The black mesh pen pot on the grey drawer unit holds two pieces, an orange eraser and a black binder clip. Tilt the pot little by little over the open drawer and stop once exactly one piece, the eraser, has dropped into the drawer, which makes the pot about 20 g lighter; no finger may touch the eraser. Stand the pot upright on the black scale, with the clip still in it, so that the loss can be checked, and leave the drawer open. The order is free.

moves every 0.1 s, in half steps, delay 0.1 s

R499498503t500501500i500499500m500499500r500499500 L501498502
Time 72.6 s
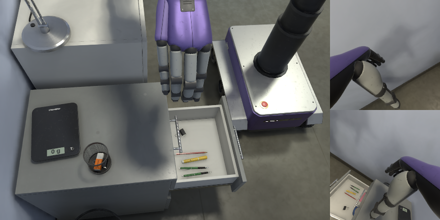C560 R519658376500600500510500401168t526482716i537682718m507683719r478684713l451681680e472647506 L684655327500600500489500599168t526519716i537318718m507317719r478316713l451319680e795604397

R490504504499506498500t500509501i500491501m500491500r500491500l500494504
R475516506495516496500t500512501i500486501m500488500r500488500l500491505
R462528507490524492500t500515501i500487500m500488500r500488500l500493504
R455532507489530490500t500513500i500489500m500488500r500488500l501496502
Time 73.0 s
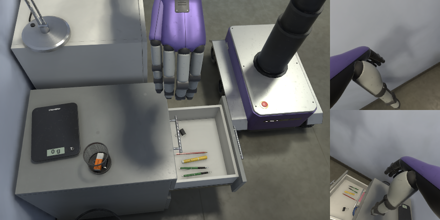C560 R515662376503600496499496400148t526495718i537668719m507671719r478672713l451673684e477654512 L684655327500600500489500599168t526519716i537318718m507317719r478316713l451319680e795604397

R452536506490532492500t500513500i500488500m500488500r500488500l501491504
R454536505490534492500t500511500i500489500m500488500r500488500l500489504 L499498503
R454534502490534492500t500506500i500495500m500495500r500495500l500490504
R454532502491534494500t500503500i500497500m500495500r500495500
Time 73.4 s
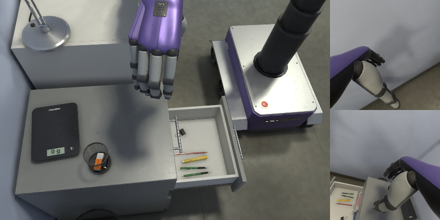C560 R506669376509599488476491403122t526508718i537655719m507658719r478658713l452659690e485664519 L684655327500600500489500599168t526519716i537318718m507317719r478316713l451319680e795604397

R456532501491534494500t500502500i500498500m500499500
R458532500491534494500t500508500i500495500m500498500
R458532498491534494500t500502500i500499500
R462530495491534494500t500498500i500501500m500498500
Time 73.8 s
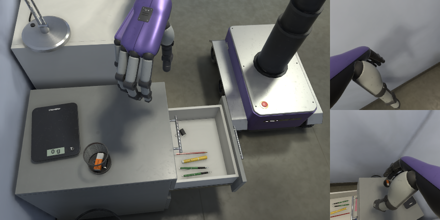C560 R495677375512597478447487416113t527514718i537651719m507656719r478655713l452658691e497676526 L684655327500600500489500599168t526519716i537318718m507317719r478316713l451319680e795604397

R463526493491534494500
R463524490493534493500e517524471
R468524487493534493500
R471522483494534494500
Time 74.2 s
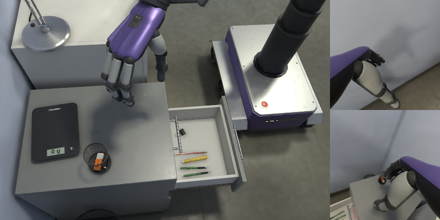C560 R487683372512594469426488434117t526510718i537653719m507654719r478655713l452658691e505683524 L684655327500600500489500599168t526519716i537318718m507317719r478316713l451319680e795604397

R475518478496534493500
R478512472495532492500
R481510469495532492500
R481510469495534492500
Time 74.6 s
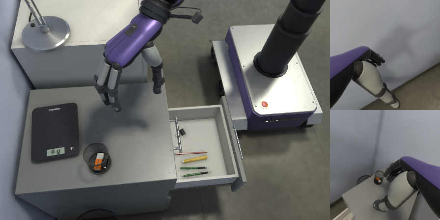C560 R481687365510592462410492457117t526510718i537653719m507654719r478655713l452658691e510690513 L684655327500600500489500599168t526519716i537318718m507317719r478316713l451319680e795604397

R483508473491534494500e515520429
R484508475491532496500e518520437
R485510479489532497500e527522441
R486510481487532498500e535524446
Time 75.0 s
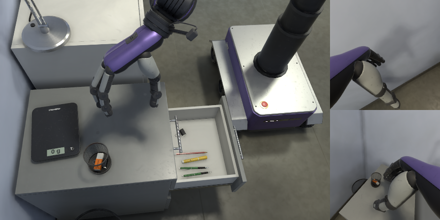C560 R477689359503589454402494483117t526510718i537653719m507654719r478655713l452658691e516695503 L684655327500600500489500599168t526519716i537318718m507317719r478316713l451319680e795604397

R488512484486532500500e540526451
R487514487484532501500e545526455
R485514488482532502500e547526459
R486514490482530502500
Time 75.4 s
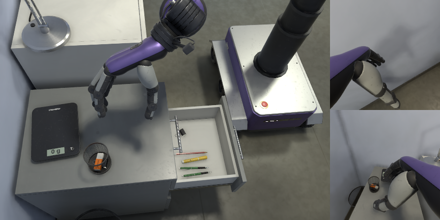C560 R474692356492583445400494506117t526510718i537653719m507654719r478655713l452658691e524700498 L684655327500600500489500599168t526519716i537318718m507317719r478316713l451319680e795604397

R489514493483530503500
R489514493482532504500
R488516491482532504500e552518458
R486518490482530504500
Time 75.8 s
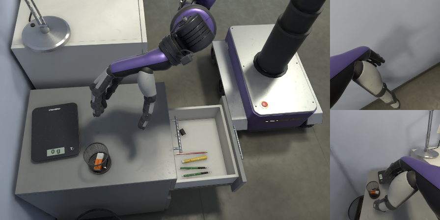C560 R469694353476575438405495531117t526510718i537653719m507654719r478655713l452658691e536706492 L684655327500600500489500599168t526519716i537318718m507317719r478316713l451319680e795604397

R485522488482530504500
R482526486482530504500
R479534478483528503500e537506442
R474542474487522501500
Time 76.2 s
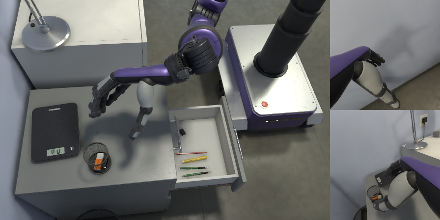C560 R464700349457564437417498555117t526510718i537653719m507654719r478655713l452658691e549709483 L684655327500600500489500599168t526519716i537318718m507317719r478316713l451319680e795604397

R479532478491514501500
R492512491
hold
hold
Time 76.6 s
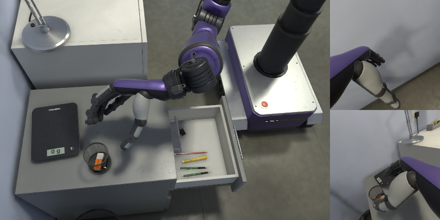C560 R461704345452561437420500561117t526510718i537653719m507654719r478655713l452658691e552709479 L684655327500600500489500599168t526519716i537318718m507317719r478316713l451319680e795604397

hold
hold
hold
R498498504
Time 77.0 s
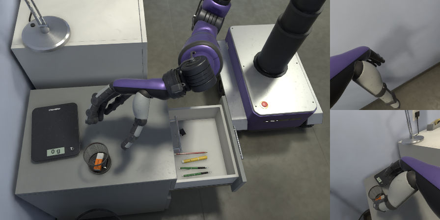C560 R461704345452561437420500560117t526510718i537653719m507654719r478655713l452658691e551709479 L684655327500600500489500599168t526519716i537318718m507317719r478316713l451319680e795604397

hold
hold
hold
R494518490t500505500i500495500m500495500r500495500l500495501
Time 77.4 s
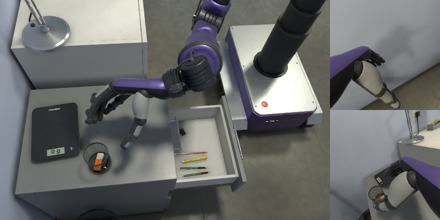C560 R460704346453561437420500560117t526510718i537653719m507654719r478655713l452658691e551709479 L684655327500600500489500599168t526519716i537318718m507317719r478316713l451319680e795604397

R484538475
R476550465t500505500i500495500m500495500r500495500l500496500e492492465
R473552465t500504500i500495500m500495500r500495500l500497499e488490462
R474548466t500504500i500495500m500495500r500495500l500497500e493490462
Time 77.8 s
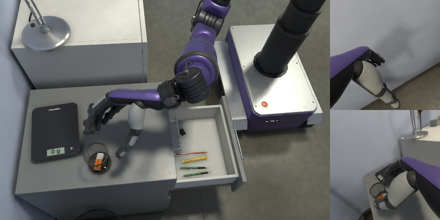C560 R456715338452561437420500560105t527516718i537647719m507648719r478649713l452651691e550708475 L684655327500600500489500599168t526519716i537318718m507317719r478316713l451319680e795604397

R477542470t500504500i500495500m500495500r500495500l500496500e493490462
R481534477t500504500i500495500m500495500r500495500l500495500
R485524483t500504500i500495500m500495500r500495500
R491510494t500504500i500495500m500495500r500495500l500496500
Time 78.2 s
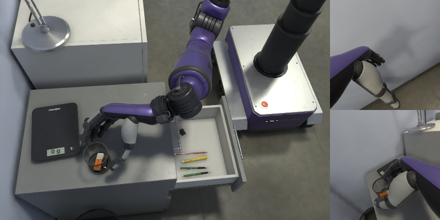C560 R451723332452561437420500560094t527521718i537640719m507641719r478642713l452645691e549707471 L684655327500600500489500599168t526519716i537318718m507317719r478316713l451319680e795604397

R497500499t500504500i500495500m500495500r500495500l500495500
Rt500504500i500495500m500495500r500495500
Rt500504500i500495500m500495500r500495500l500496500
Rt500504500i500495500m500495500r500495500l500495500
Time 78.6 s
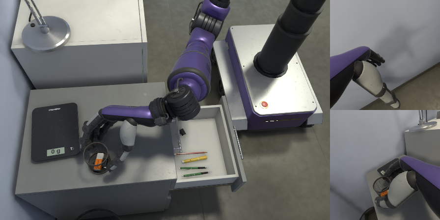C560 R451724332453561437420500560084t527525718i536635719m507635719r478636713l452640691e549707471 L684655327500600500489500599168t526519716i537318718m507317719r478316713l451319680e795604397

Rt500504500i500495500m500495500r500495500
Rt499504500i500495500m500495500r500495500l500496500
Rt499504500i500495500m500495500r500495500l500495500
Rt500502500i500499500m500499500r500495500l500493500
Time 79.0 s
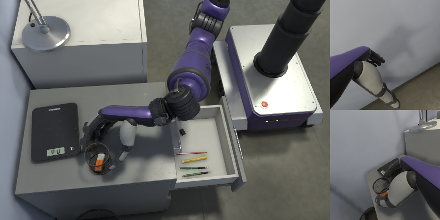C560 R451724332453561437420500560075t526528718i537630720m507630720r478630713l452635691e549707471 L684655327500600500489500599168t526519716i537318718m507317719r478316713l451319680e795604397

Rt501509499i500497499m500499499
Rt501516498i500494499m500497499
Rt501518498i500492499
R502494503t501517498i500490499m500494499r500498500l500498500
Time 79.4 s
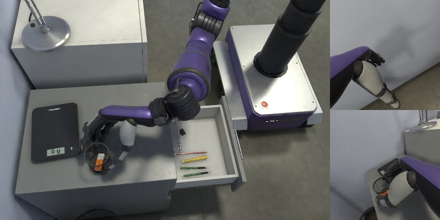C560 R451724332453561437420500560073t527531717i537630719m507630719r478626713l452629691e549707471 L684655327500600500489500599168t526519716i537318718m507317719r478316713l451319680e795604397

R510478508502498499500t501517498i500489499m500493499r500497500
R521460515504496500500m500492498
R545452526507494500500e503502508
R566458539510490501500e508506524
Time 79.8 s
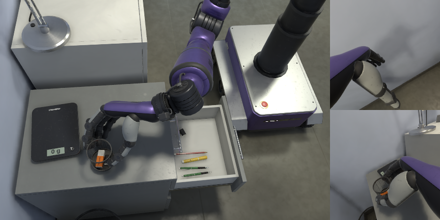C560 R457717335455564438418498558072t526531718i537630720m507630720r479623713l452627691e549708474 L684655327500600500489500599168t526519716i537318718m507317719r478316713l451319680e795604397

R578470546513488502500e516510533
R583480547513486502500e518512536
R586486548513486502500e519510538
R586490548514486500500e519508538
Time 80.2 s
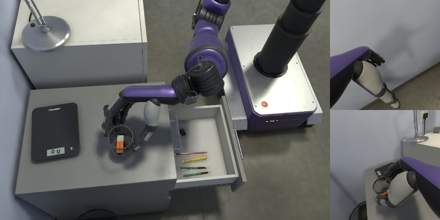C560 R475712346460570440413492549072t526531718i537629720m507630720r478623713l452627691e553711486 L684655327500600500489500599168t526519716i537318718m507317719r478316713l451319680e795604397

R586492548514486500500e518506536
R589496548514484500500e518506536
R589500548514484500500e518506536
R586502548514486500500e507502534
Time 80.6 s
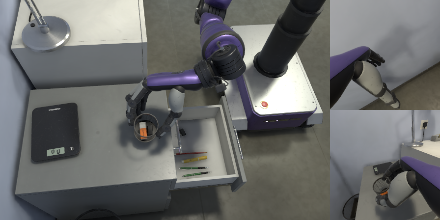C560 R495712357465575444409485538072t526531718i537629720m507630720r478623713l452627691e557712498 L684655327500600500489500599168t526519716i537318718m507317719r478316713l451319680e795604397

R586504548515486502500e488496531
R586508548518484503500e492498529
R586514548520482502500e501500525
R588522547522482501500e506500522
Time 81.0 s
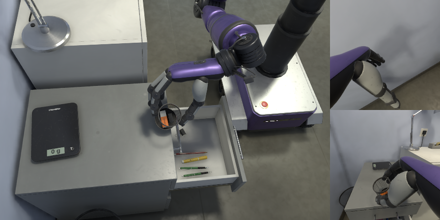C560 R512713367467580449406478527072t526531718i537629720m507630720r478623713l452627691e555711506 L684655327500600500489500599168t526519716i537318718m507317719r478316713l451319680e795604397

R582532545524482504500e507500519
R577542541526482508500e507500515
R566556534529482508500e503500508
R554566530530482510500
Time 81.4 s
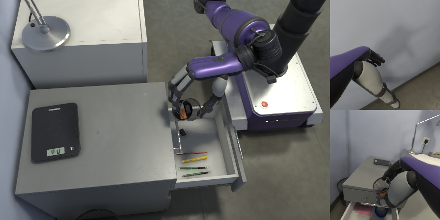C560 R530721378466585460406468510072t526531718i537629720m507630720r478623713l452627691e556711515 L684655327500600500489500599168t526519716i537318718m507317719r478316713l451319680e795604397

R547570527530482510500
R544572525530484510500e496500493
R544570525528484511500e494500490
R544568525528482511500e499502494
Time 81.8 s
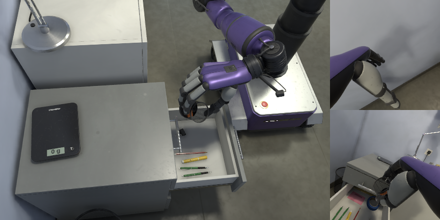C560 R540737384459588475411456491072t526531718i537629720m507630720r478623713l452627691e555710518 L684655327500600500489500599168t526519716i537318718m507317719r478316713l451319680e795604397

R545568526528480511500e501502494
R545566526526482512500e503502493
R544564529525482513500e505502492
R543562527522482512500e505504492
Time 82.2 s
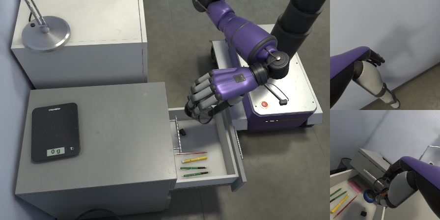C560 R549752391450586487420448470072t527531718i537629720m507630720r478623713l452627691e555710519 L684655327500600500489500599168t526519716i537318718m507317719r478316713l451319680e795604397

R538552523519484512500t502517498i499489498
R530540519514486508500
R517522513510492501500
hold
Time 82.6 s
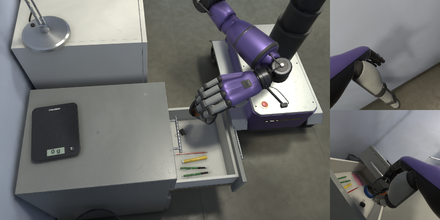C560 R557763396441580492430444455072t528530718i536629720m507629719r478623713l452627691e556710520 L684655327500600500489500599168t526519716i537318718m507317719r478316713l451319680e795604397

hold
hold
R505498497509500506500
R509498492515500517500
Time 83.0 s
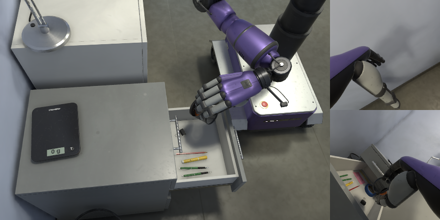C560 R557763396441581494430446453072t528530718i536629720m507629719r478623713l452627691e556710519 L684655327500600500489500599168t526519716i537318718m507317719r478316713l451319680e795604397

R511500491519500519500
R509500492518500517500
R509500492517500516500
R507500493515500512500
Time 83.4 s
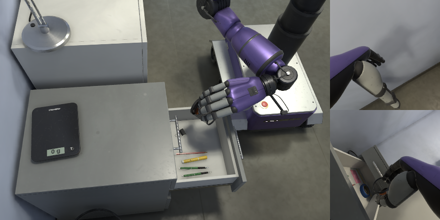C560 R558763395430572504438442447072t528530718i536629720m507629719r478623713l452627691e561712512 L684655327500600500489500599168t526519716i537318718m507317719r478316713l451319680e795604397

R507500493515500512500
R507500493515500509500
R506498494512498509500t499518497m500494498
R505498497511498507500e526504477
